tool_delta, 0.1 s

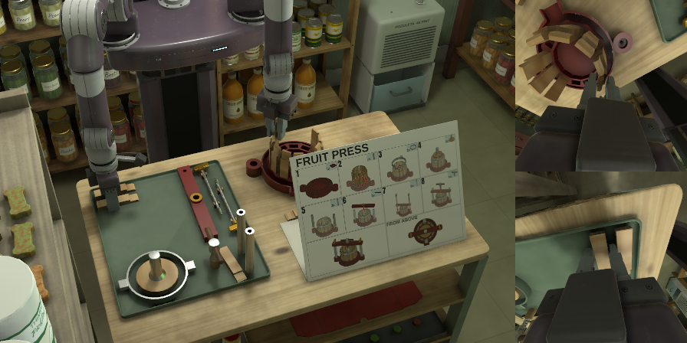R -366 1273 1209, 0 100 0, -34 0 94, 31. L 55 1179 1370, 0 100 0, -88 0 47, 20. Base. Camera 2173, 0 69 72, 100 -1 0

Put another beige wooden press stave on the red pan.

R500500500500500500469 L500500500500500500500 B500500500
